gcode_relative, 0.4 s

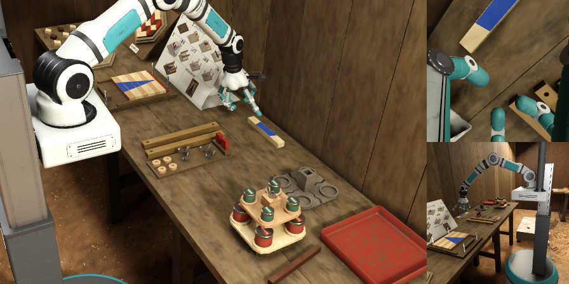R 717 206 906, 19 -2 -98, -97 15 -20, 42, tips 0 -29 133, 110 -36 132, 17 24 133, -17 23 133, -112 -36 129. Base. Camera -169 -1157 1827, 42 72 -56, 88 -47 5

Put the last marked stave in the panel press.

G91 G1 X53.6 Y-52.9 Z-9.2 A-0.5 B-0.4 C8.0 S42.4
